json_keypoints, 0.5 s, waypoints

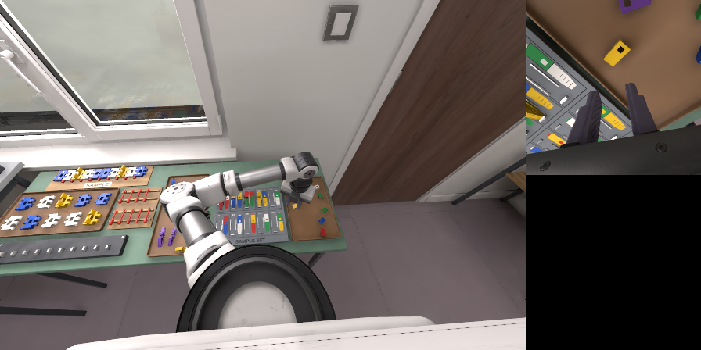R 593 -146 66, -4 4 -100, -48 -88 -1, 29. Base. Camera 244 -5 721, 61 -4 -79, -6 -100 0
{"arm": {"points": [597.6, -150.1, 186.1, 604.8, -124.6, 66.6, 581.6, -167.2, 66.0]}, "base": [0.0, 0.0, 0.000]}

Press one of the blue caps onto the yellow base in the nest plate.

{"arm": {"points": [545.9, -267.7, 179.5, 559.3, -242.7, 60.4, 520.6, -272.0, 59.8]}}
